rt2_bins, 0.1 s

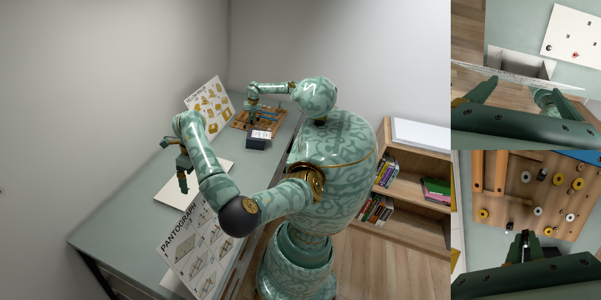R 501 -485 87, 0 -1 -100, -90 -43 0, 15. L 417 343 345, 0 0 -100, 0 -100 0, 110. Base. Camera 80 831 937, 33 -71 -63, -91 -42 1

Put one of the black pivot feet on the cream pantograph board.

0 128 128 129 128 128 128 255 128 128 128 128 128 128 0 128 128 128
